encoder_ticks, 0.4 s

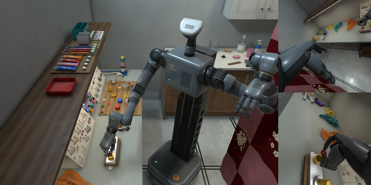R joints 33 13 -29 77 13 -64 24, 677 -83 115, -1 0 -100, 98 22 0, 8, tips 18 29 107, 26 64 109, 6 44 65, -13 42 58. L joints -24 67 89 135 107 -114 23, 266 441 544, 0 0 -100, -100 0 0, 96, tips 17 13 122, 29 -106 123, 6 -107 125, -18 -107 121. Torso joints 775. Base. Camera 1125 593 1158, -58 -56 -60, -69 72 0
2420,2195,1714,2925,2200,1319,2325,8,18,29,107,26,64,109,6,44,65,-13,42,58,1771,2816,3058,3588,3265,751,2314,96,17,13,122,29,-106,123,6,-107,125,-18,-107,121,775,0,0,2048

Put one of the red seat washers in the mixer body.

2417,2192,1711,2916,2197,1334,2327,0,18,32,106,26,62,108,6,44,65,-13,41,58,1771,2816,3058,3588,3265,750,2314,96,17,13,122,29,-106,123,6,-107,125,-18,-107,121,775,0,0,2048
